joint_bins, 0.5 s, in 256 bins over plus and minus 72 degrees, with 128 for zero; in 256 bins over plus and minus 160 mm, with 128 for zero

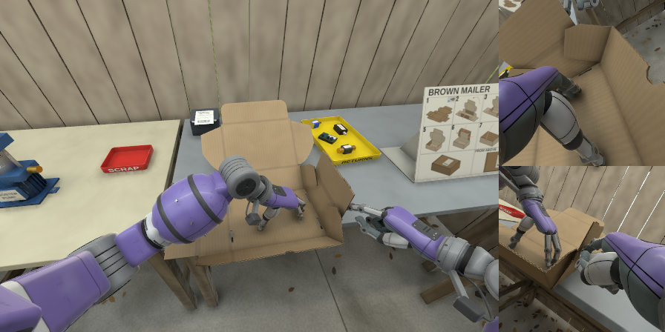R joints 33 26 2 108 -101 62 141, 496 -141 847, 22 51 -83, 62 58 52, 0, tips 33 78 95, 28 110 121, 5 40 64, -10 38 58. L joints 57 27 -37 107 45 -73 -9, 495 45 796, 2 -1 -100, -61 80 -2, 96, tips 15 12 123, 21 -106 124, 4 -107 125, -13 -107 122. Torso joints 389. Base. Head 19 42. Camera 177 27 1275, 70 24 -67, 33 -95 0

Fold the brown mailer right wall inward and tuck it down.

138 129 129 108 145 139 140 0 128 128 128 128 127 128 128 128 128 128 128 128 128 128 128 128 128 128 128 255 128 128 128 128 128 128 128 128 128 128 128 128 128 128 128 128 128 128
